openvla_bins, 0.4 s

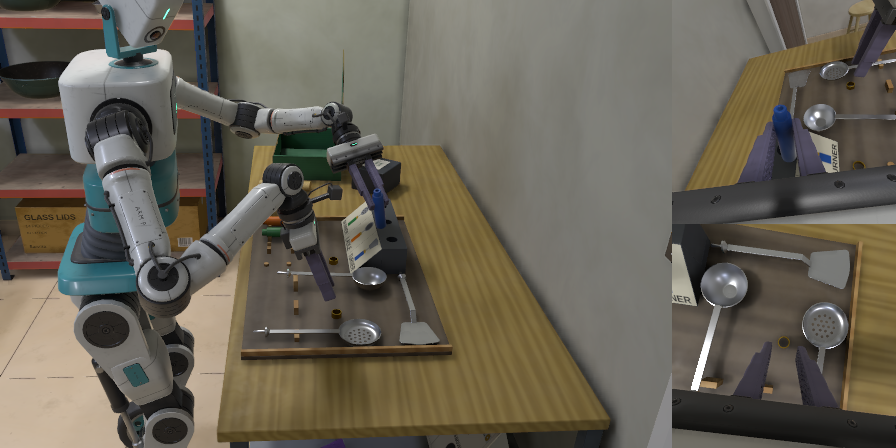R -17 132 1325, 32 84 45, 7 45 -89, 36. L 97 -52 1494, 37 84 -40, -93 32 -19, 24. Base. Camera 794, 2 -89 -45

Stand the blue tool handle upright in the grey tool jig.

128 128 128 128 128 128 71 150 131 127 92 86 128 1 128 128 128
